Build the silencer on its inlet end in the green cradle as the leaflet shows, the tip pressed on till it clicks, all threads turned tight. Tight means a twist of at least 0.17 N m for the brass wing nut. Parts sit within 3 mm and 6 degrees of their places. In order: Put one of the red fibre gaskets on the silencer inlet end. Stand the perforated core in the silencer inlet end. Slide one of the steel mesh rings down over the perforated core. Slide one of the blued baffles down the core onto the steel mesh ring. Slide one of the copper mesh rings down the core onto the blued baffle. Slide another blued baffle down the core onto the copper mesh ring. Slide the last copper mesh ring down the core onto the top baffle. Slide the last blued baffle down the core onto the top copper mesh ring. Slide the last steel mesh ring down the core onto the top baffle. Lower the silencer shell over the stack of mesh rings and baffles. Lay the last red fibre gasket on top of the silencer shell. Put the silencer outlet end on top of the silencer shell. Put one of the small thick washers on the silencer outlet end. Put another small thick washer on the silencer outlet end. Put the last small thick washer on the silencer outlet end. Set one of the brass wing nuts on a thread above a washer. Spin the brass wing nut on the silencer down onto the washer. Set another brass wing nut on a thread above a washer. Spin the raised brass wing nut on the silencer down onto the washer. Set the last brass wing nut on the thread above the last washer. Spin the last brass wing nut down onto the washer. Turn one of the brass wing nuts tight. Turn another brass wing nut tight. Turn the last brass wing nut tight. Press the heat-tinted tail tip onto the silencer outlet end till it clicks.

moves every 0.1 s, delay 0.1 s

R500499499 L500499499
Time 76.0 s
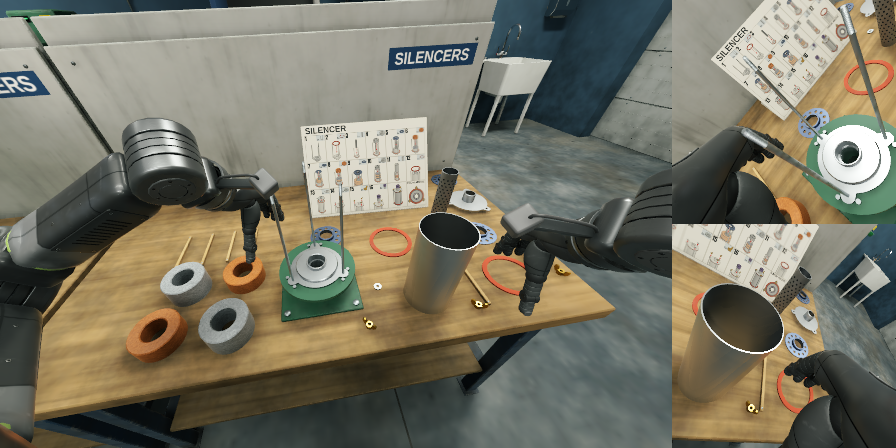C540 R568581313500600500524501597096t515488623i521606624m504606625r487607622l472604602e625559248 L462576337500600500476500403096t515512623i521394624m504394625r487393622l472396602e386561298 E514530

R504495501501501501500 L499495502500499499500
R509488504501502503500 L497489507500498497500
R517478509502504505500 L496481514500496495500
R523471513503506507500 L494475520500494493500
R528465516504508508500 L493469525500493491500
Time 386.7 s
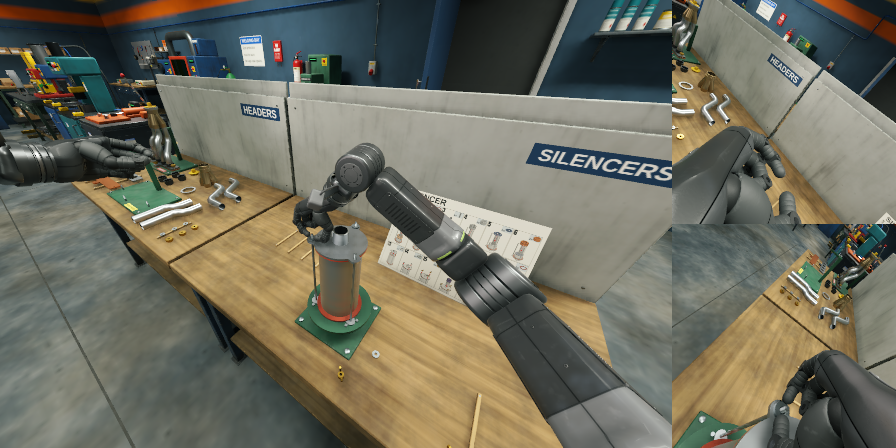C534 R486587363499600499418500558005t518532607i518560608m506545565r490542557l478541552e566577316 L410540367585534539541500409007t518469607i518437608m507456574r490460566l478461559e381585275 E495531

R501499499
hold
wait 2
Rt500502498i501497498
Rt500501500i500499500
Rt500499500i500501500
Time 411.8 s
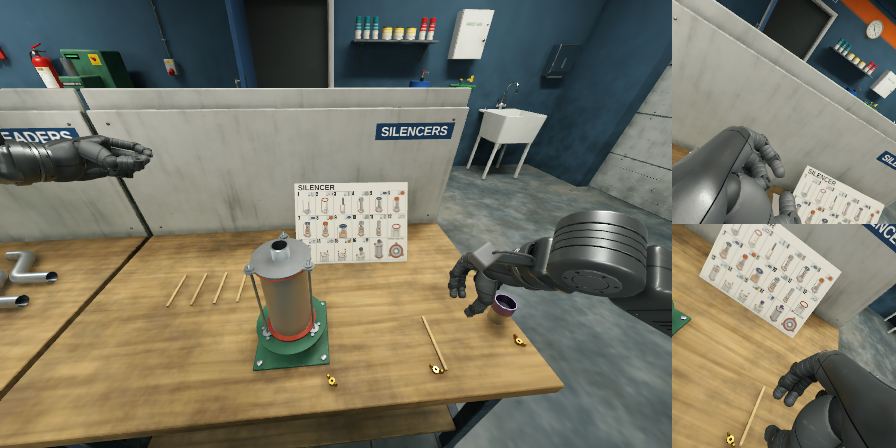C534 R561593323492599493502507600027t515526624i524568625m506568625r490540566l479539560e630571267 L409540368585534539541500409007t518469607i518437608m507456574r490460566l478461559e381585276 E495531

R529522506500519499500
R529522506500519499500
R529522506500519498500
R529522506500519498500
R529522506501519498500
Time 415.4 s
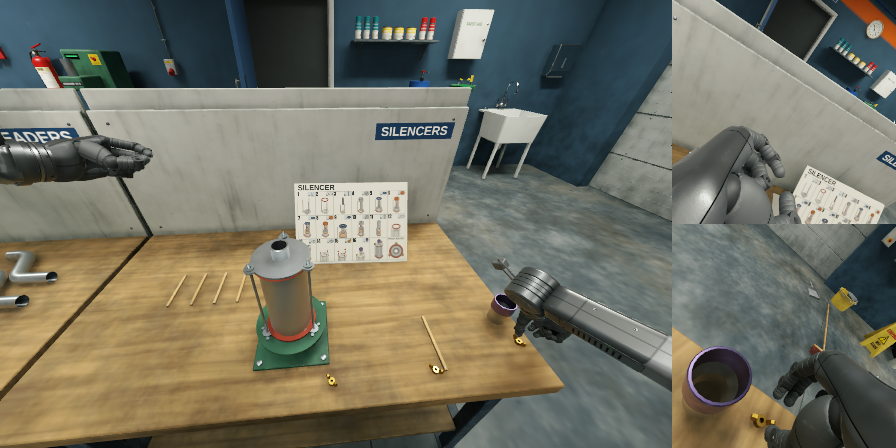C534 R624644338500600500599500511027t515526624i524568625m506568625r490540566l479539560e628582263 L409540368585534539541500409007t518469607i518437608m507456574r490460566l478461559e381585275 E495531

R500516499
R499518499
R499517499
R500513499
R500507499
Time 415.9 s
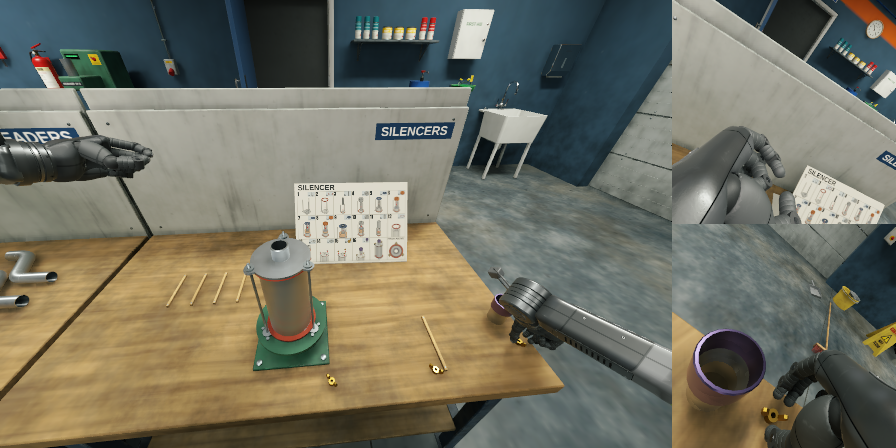C534 R624652338500600500599500511027t515526624i524568625m506568625r490540566l479539560e627585263 L409540368585534539541500409007t518469607i518437608m507456574r490460566l478461559e381585275 E495531

hold
hold
hold
Rt500505500i500496500m500496500
hold
Rt500505500i500495500m500496500
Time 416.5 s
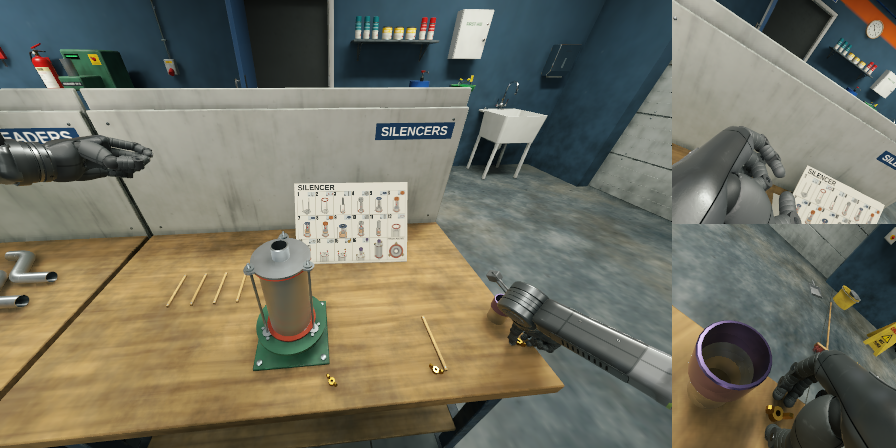C534 R624654338500600500599500511022t515528625i524566625m506566625r490540566l479539560e627586263 L409540368585534539541500409007t518469607i518437608m507456574r490460566l478461559e381585275 E495531

Rt500505500i500495500m500496500
Rt500505500i500495500m500496500
Rt500505500i500495500m500495500
Rt500505500i500495500m500495500
Rt499500500i499500500m500495500
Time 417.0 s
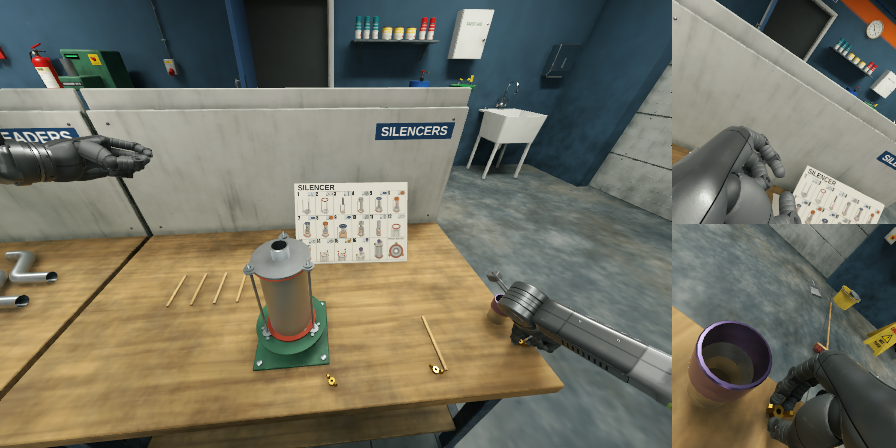C534 R624654338500600500599500511009t515535625i524559626m506560625r490540566l479539560e627586263 L409540368585534539541500409007t518469607i518437608m507456574r490460566l478461559e381585275 E495531

Rt500506498i499498499m500499499
Rt501512496i499495498m500497498r500500497l500500498
Rt501513496l500500497
Rt501511496m499495497r500500497
Ri499494498r500500497l501501497
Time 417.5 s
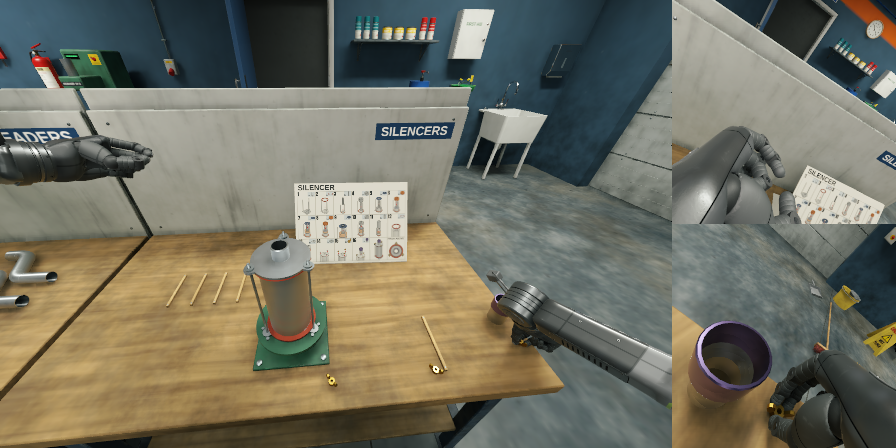C534 R624654338500600500599500511007t515537624i524558625m507559625r490540563l479539557e627586263 L409540368585534539541500409007t518469607i518437608m507456574r490460566l478461559e381585275 E495531

Rr500500497
Rm500495498r500500497l501501498
Rr500500497l500500498
hold
R500498499r500501497l500500498
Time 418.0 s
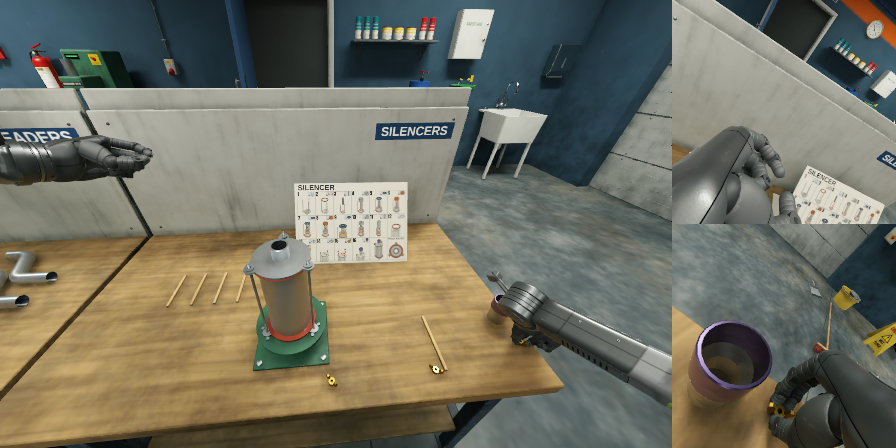C534 R624654338500600500599500511006t516537624i524558625m506559625r490540559l479540554e627586263 L409540368585534539541500409007t518469607i518437608m507456574r490460566l478461559e381585275 E495531

R500490499
R499481499
R491472499500496500500t500510497r499501499l500501499
R481469498500490500500
R471469498500485500500
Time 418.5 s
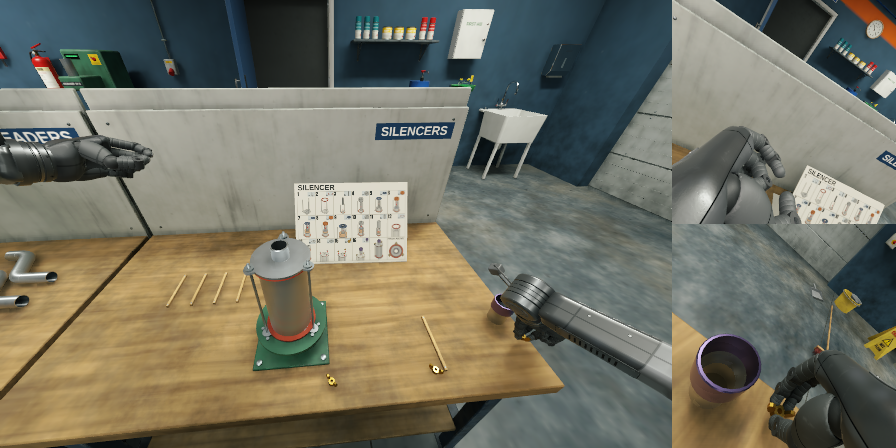C534 R622646338500600500599500515006t515537624i524558625m506559625r490542557l478541552e628583263 L409540368585534539541500409007t518469607i518437608m507456574r490460566l478461559e381585275 E495531

R465470498500482500500t501511497i498494498r500501499l500501499
R463470497500480500500t501510497
R463471497500480500500t501512496m500494498
R463471497500480500500t501510497m500495498r500501500
R463471497500480500500
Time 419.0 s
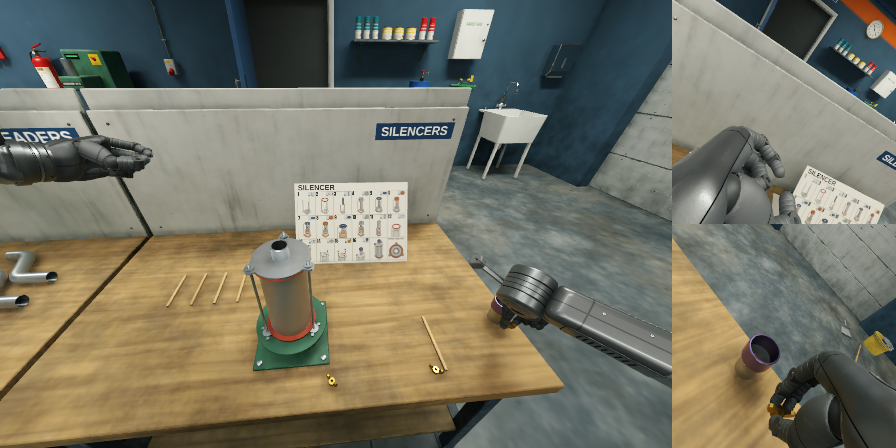C534 R602629337500600501587499550006t515537624i524558625m506559625r490543556l478542551e630578262 L409540368585534539541500409007t518469607i518437608m507456574r490460566l478461559e381585276 E495531

R463471498500480500500t501511496e499495507
R464472498499480500500t501510497
R463471497499480500500
R463471497500481501500
R463471498500481501500
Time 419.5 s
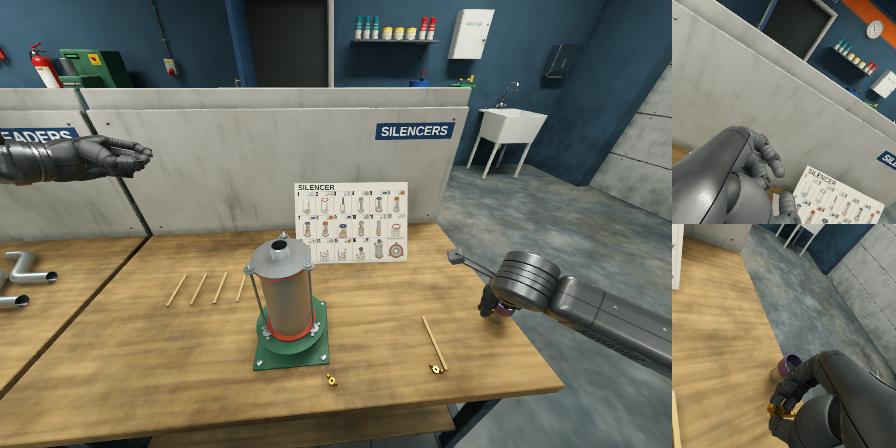C534 R582614336500600500563500577007t515536624i523558625m506559625r490543556l478542551e628577267 L409540368585534539542500409007t518469607i518437608m507456574r490460566l478461559e381585276 E495531

R464471498500481500500
R463471497500480500500
R463472497500480500500
R463471497500480500500
R464470498500480500500e485495526
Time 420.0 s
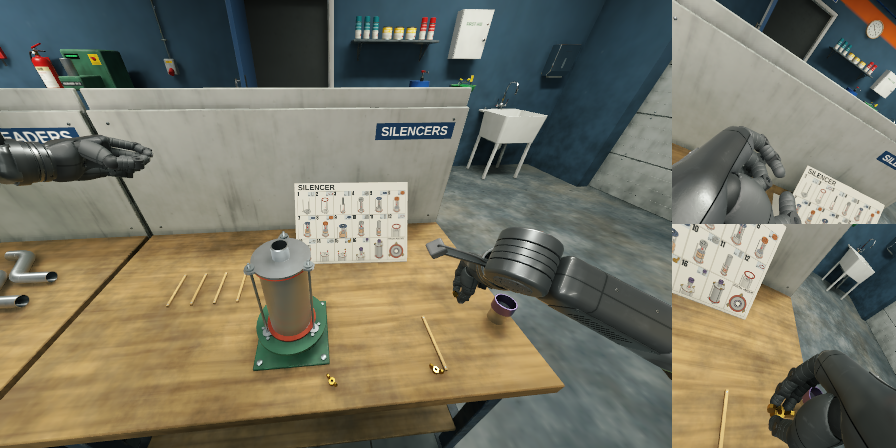C534 R563600335501600500532499595007t515536624i523558625m506559625r490543556l478542551e622579279 L409540368585534539542500409007t518469607i518437608m507456574r490460566l478461559e381585275 E495531

R464471497500480501500e487486524
R463471497500480501500t501511496e487480524
R464471497500480500500e485479524
R464471497500480500500t501511497e483481524
R464471497500481501500t501510497e483479522
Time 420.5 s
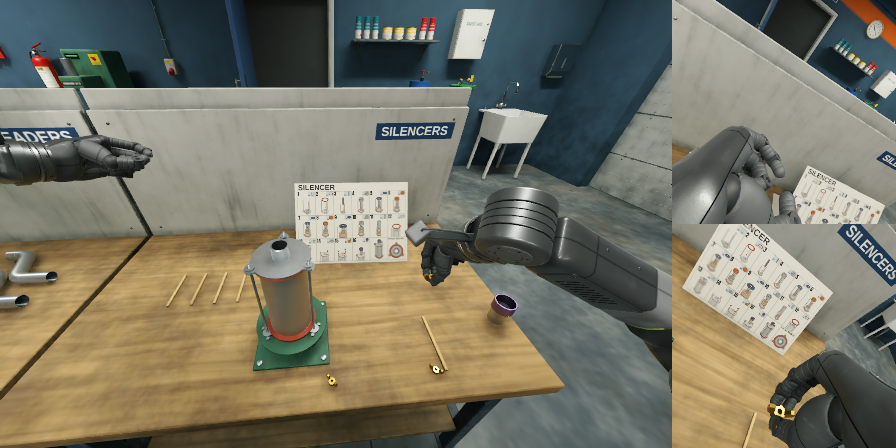C534 R546586334501600500500500600006t515537624i523558625m506559625r490543556l478542551e616572289 L409540368585534539542500409007t518469607i518437608m507456574r490460566l478461559e381585275 E495531

R463471497500481501500e481479522
R464470497500480500500t501511496
R464472497500480500500t501511497
R464474499500480500500
R463476501500480501500t501510497
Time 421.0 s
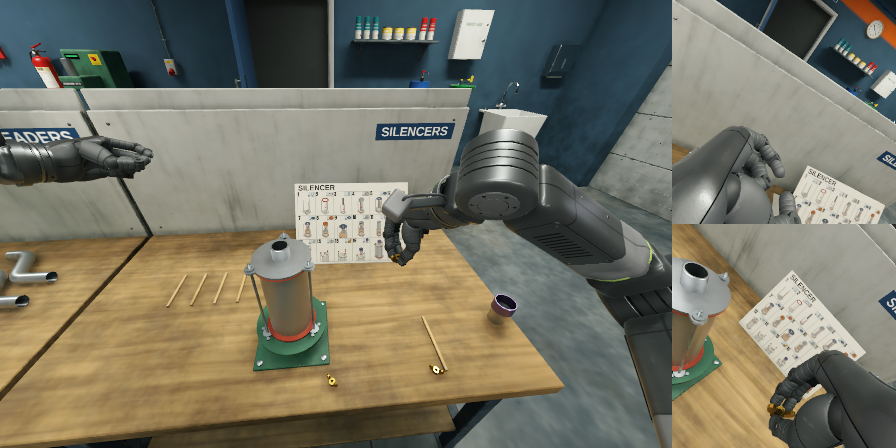C534 R525571334501600500462500592006t515536624i523558625m506559625r490543556l478542551e602562304 L410540368585534539542500409007t518469607i518437608m507456574r490460566l478461559e381585275 E495531

R463480504500480501500
R463485507500481501500
R464491510500481500500
R463495513500480500500t501511496
R463499517501480501500t501513496m499494498
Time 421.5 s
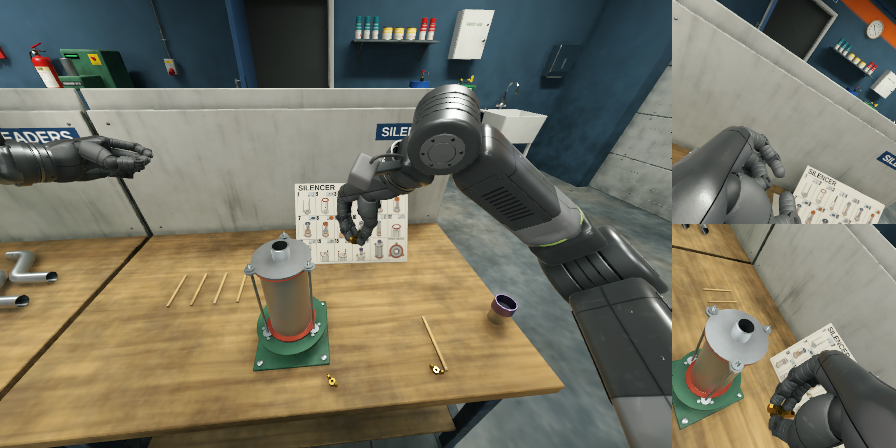C534 R505564339501600499432501573006t515536624i523558625m506559625r490543556l478542551e586559313 L410540368585534539542500409007t518469607i518437608m507456574r490460566l478461559e381585275 E495531

R463503521501481501500t501514495i499493497m499493497
R463508524501481500500t502515495i499492497
R462512526500480500500
R462515528500480501500
R462516529501481501500
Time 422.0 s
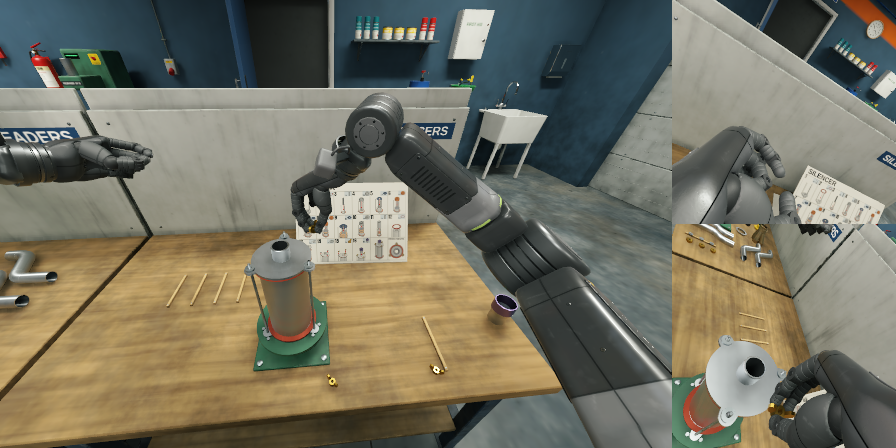C534 R485569352501600499410501544006t515537624i524557625m506558625r490543556l478542551e568561318 L410540367585534539542500409007t518469607i518437608m507456574r490460566l478461559e381585275 E495531

R465516527501482501500
R469514524501484500500
R477510518501488500500
R484506512501491501500
R493503507
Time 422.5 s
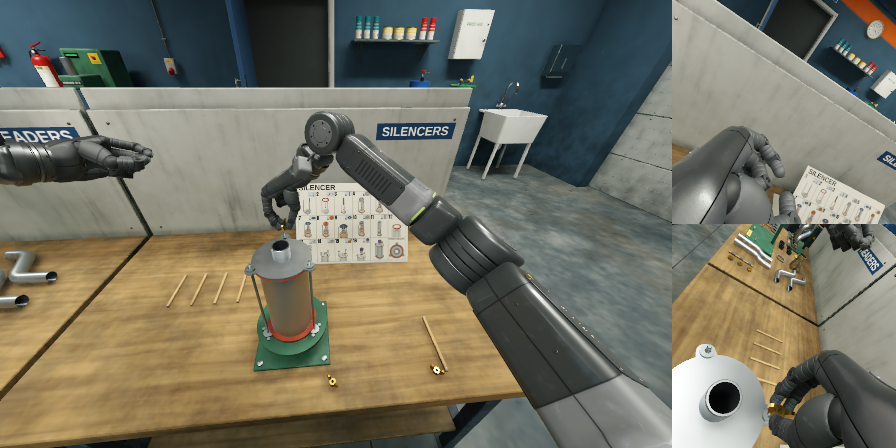C534 R470576363500600500402501519006t515537624i524557625m506558625r490543556l478542551e550560319 L410540367585534539542500409007t518469607i518437608m507456574r490460566l478461559e382585275 E495531

hold
R501499499500500500500
hold
hold
R502499499
